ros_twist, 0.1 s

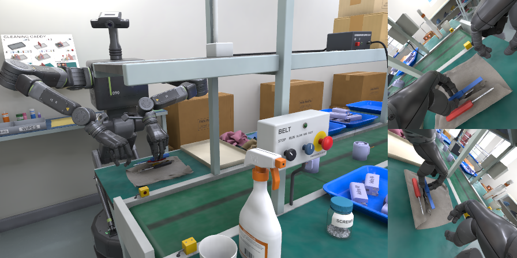R 514 -161 73, 6 7 -100, 70 71 9, 24, tips 15 27 125, 24 66 126, 6 66 125, -10 41 66, -22 39 59. L 487 -8 54, 0 1 -100, -100 -3 0, 11, tips 16 -33 124, 24 -60 125, 6 -59 125, -10 -43 55, -22 -42 51. Base. Camera 1483 -398 461, -83 48 -27, 51 86 -5

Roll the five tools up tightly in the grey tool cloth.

right_twist: {linear: {x: 0.000, y: 0.000, z: 0.000}, angular: {x: 0.00, y: 0.00, z: 0.00}}
right_gripper: {position: 0.024}
right_thumb: {thumb_x: 0.000, thumb_y: 0.000, thumb_z: 0.000}
right_index: {index_x: 0.000, index_y: 0.000, index_z: 0.000}
right_middle: {middle_x: 0.000, middle_y: 0.000, middle_z: 0.000}
right_ring: {ring_x: 0.000, ring_y: 0.000, ring_z: 0.000}
right_little: {little_x: 0.000, little_y: 0.000, little_z: 0.000}
left_twist: {linear: {x: 0.000, y: 0.001, z: -0.027}, angular: {x: 0.00, y: 0.00, z: 0.00}}
left_gripper: {position: 0.000}
left_thumb: {thumb_x: 0.000, thumb_y: 0.000, thumb_z: 0.000}
left_index: {index_x: 0.000, index_y: 0.000, index_z: 0.000}
left_middle: {middle_x: 0.000, middle_y: 0.000, middle_z: 0.000}
left_ring: {ring_x: 0.000, ring_y: 0.000, ring_z: 0.000}
left_little: {little_x: 0.000, little_y: 0.000, little_z: 0.000}
cmd_vel: {linear: {x: 0.000, y: 0.000}, angular: {z: 0.00}}
